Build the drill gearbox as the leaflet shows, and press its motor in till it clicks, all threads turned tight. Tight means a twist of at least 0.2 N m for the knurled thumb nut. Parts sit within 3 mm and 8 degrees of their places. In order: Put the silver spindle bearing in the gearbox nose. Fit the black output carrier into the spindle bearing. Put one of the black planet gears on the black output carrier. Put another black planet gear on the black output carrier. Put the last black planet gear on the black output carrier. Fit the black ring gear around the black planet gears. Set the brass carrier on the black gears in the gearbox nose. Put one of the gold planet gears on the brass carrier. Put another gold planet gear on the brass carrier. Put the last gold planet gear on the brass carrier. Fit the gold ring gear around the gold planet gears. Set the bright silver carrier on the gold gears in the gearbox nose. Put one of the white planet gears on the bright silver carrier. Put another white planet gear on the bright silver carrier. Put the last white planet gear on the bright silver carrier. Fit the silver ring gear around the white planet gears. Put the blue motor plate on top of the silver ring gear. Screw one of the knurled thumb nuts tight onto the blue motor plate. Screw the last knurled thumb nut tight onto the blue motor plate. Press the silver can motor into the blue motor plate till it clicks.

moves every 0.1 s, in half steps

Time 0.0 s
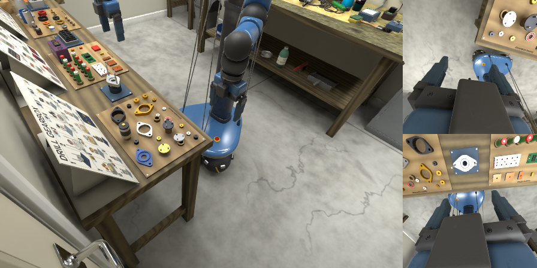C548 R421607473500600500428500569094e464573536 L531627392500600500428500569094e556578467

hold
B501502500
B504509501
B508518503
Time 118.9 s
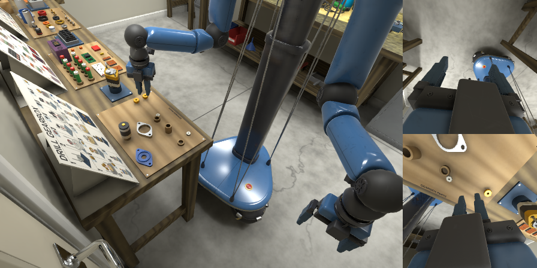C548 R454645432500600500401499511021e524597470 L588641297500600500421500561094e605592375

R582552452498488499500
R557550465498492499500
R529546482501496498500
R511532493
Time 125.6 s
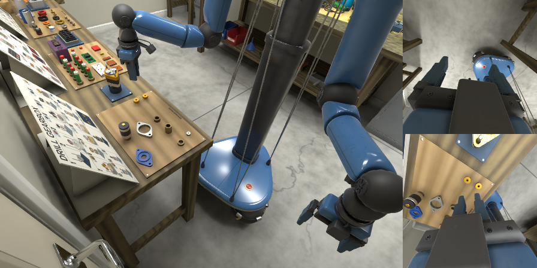C548 R446635441500600500515500599022e519597468 L588641297500600500421500561094e605592375

R598528426498534499500
R599528424498534499500
R597528423498536499500
R596528425498536499500
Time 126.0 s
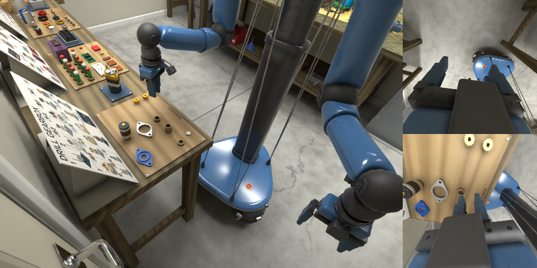C548 R468641425499600500541500591022e530597474 L588641297500600500421500561094e605592375

R599528424499536498500
R597528423499534498500
R594532424498534499500
R591538430498534499500
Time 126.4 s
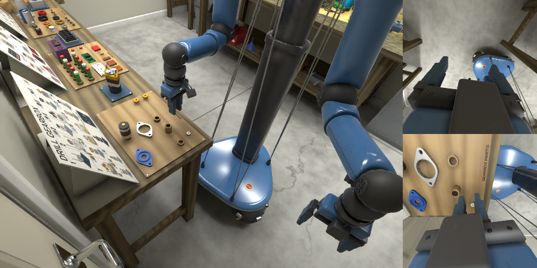C548 R490648408499600501563500577022e530597477 L588641297500600500421500561094e605592375

R574542443498526499500
R542544465498516499500
R518536482
R506518494499502498500
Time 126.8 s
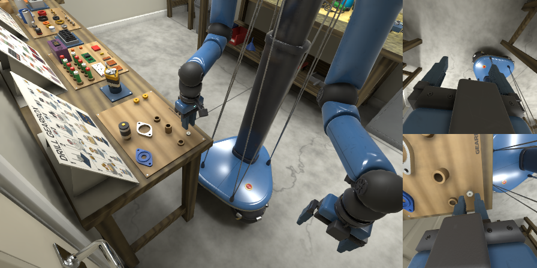C548 R500657400499600500573500568022e528597475 L588641297500600500421500561094e605592375

hold
hold
R500498500
R500506500500500500505
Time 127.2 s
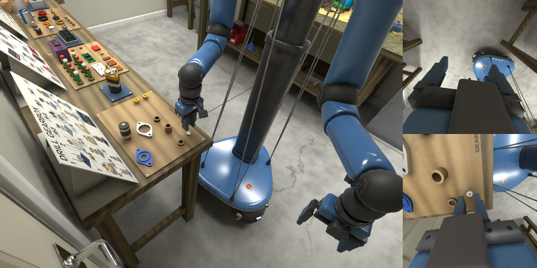C548 R501657400500600500574500568022e527597475 L588641297500600500421500561094e605592375

R501520498
R499528498
R498530499
R500528500
